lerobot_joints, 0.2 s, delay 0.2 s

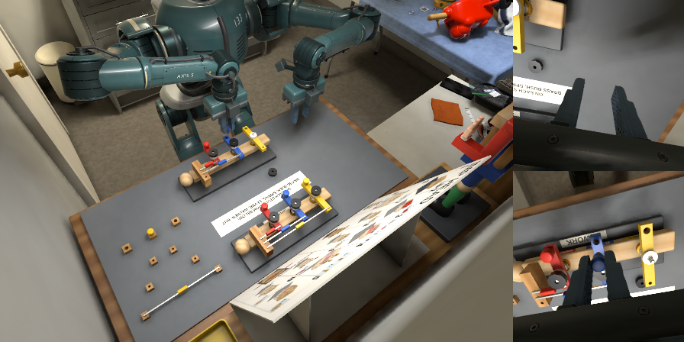R joints 124 35 -109 130 113 -74 88, 306 -101 1002, 0 0 -100, 1 100 0, 16. L joints 96 32 -82 109 -81 99 -102, 400 90 1018, 1 0 -100, 1 100 0, 33. Torso joints 366. Base. Camera 895 -431 1699, -48 36 -80, 58 82 2
{"right_j1.pos": 123.8, "right_j2.pos": 34.9, "right_j3.pos": -108.9, "right_j4.pos": 129.9, "right_j5.pos": 112.5, "right_j6.pos": -74.4, "right_j7.pos": 87.6, "right_grip.pos": 15, "left_j1.pos": 96.5, "left_j2.pos": 31.8, "left_j3.pos": -81.6, "left_j4.pos": 109.5, "left_j5.pos": -81.2, "left_j6.pos": 99.4, "left_j7.pos": -101.9, "left_grip.pos": 30, "t1.pos": 365.8, "forward.pos": 0.0, "left.pos": 0.0, "turn_left.pos": 0.0}

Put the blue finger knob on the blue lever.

{"right_j1.pos": 123.2, "right_j2.pos": 34.9, "right_j3.pos": -109.4, "right_j4.pos": 131.0, "right_j5.pos": 111.4, "right_j6.pos": -73.6, "right_j7.pos": 88.7, "right_grip.pos": 0, "left_j1.pos": 96.5, "left_j2.pos": 31.8, "left_j3.pos": -81.6, "left_j4.pos": 109.5, "left_j5.pos": -81.2, "left_j6.pos": 99.4, "left_j7.pos": -101.9, "left_grip.pos": 30, "t1.pos": 365.8, "forward.pos": 0.2, "left.pos": 0.0, "turn_left.pos": 0.0}
